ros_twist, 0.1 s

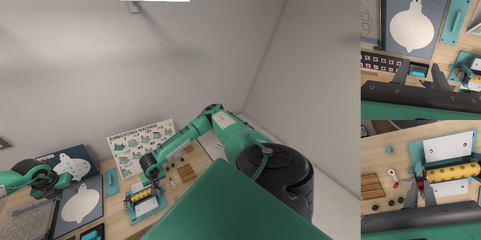R 415 -161 132, 0 0 -100, 31 95 0, 14. L 610 159 224, 1 0 -100, -29 -96 0, 47. Base. Camera 118 -58 843, 54 -52 -66, -69 -73 0

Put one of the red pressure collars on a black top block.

right_twist: {linear: {x: 0.000, y: -0.004, z: -0.027}, angular: {x: -0.03, y: -0.02, z: -0.04}}
right_gripper: {position: 0.000}
left_twist: {linear: {x: 0.000, y: 0.000, z: 0.000}, angular: {x: 0.00, y: 0.00, z: 0.00}}
left_gripper: {position: 0.047}
cmd_vel: {linear: {x: 0.000, y: 0.000}, angular: {z: 0.00}}
